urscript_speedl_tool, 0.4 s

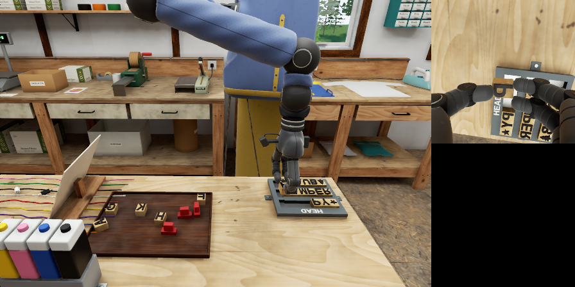R 202 450 636, -1 100 -7, -2 7 100, 26, tips 0 -25 159, 15 23 160, -15 23 160. Base. Camera 554, 0 44 90, 100 0 0

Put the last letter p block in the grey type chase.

speedl(in_tool([-0.162, 0.040, 0.073, 0.08, 0.00, 0.07]), a=5)
rq_move(236)
set_thumb([0.000, 0.000, 0.000])
set_index([0.000, 0.000, 0.000])
set_middle([0.000, 0.000, 0.000])
set_base([0.000, 0.000, 0.000])
